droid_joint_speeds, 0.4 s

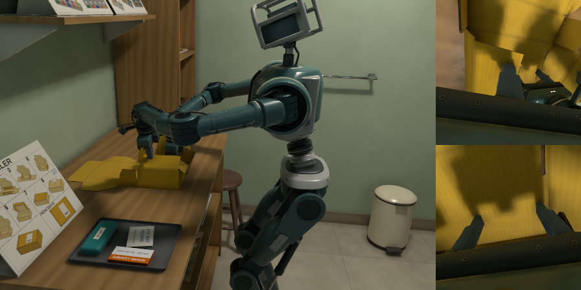R joints 74 21 -95 87 74 -78 66, 466 -60 15, 2 0 -100, 4 -100 0, 90. L joints 80 28 -86 80 94 -72 52, 528 59 112, 1 -35 -94, 3 -94 35, 0. Torso joints 394. Base. Camera 111 1383 649, 11 -94 -34, -99 -12 2

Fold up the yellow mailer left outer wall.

[0.00, 0.00, 0.00, 0.00, 0.00, 0.00, 0.00, 0.18, 0.26, 0.08, -0.07, 0.07, 0.04, -0.33, 0.06, 0.60, 0.002, 0.000, 0.000, 0.000]
